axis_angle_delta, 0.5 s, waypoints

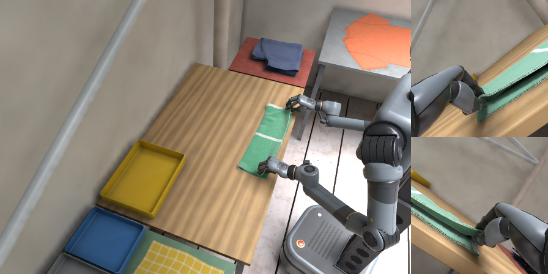R 539 -210 35, 70 26 -67, 63 23 74, 0, tips 17 37 125, 24 53 126, 6 53 125, -13 48 121. L 429 215 33, 57 14 -81, -79 -18 -59, 1, tips 17 -32 124, 24 -49 124, 6 -50 126, -13 -48 121. Base. Camera 77 1040 1234, 42 -51 -75, -77 -64 0

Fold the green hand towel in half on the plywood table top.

right position: 0.0 0.0 0.3; gripper: 1.9; thumb: 0.0 -1.0 -0.1; index: 0.1 1.4 0.0; middle: 0.0 1.3 -0.1; ring: -0.1 1.8 0.0
left position: 0.0 0.0 0.2; gripper: 2.0; thumb: 0.0 0.6 0.0; index: 0.2 -1.9 0.1; middle: 0.0 -1.8 -0.1; ring: -0.2 -2.2 0.1
base: 0.0 0.0 0.0
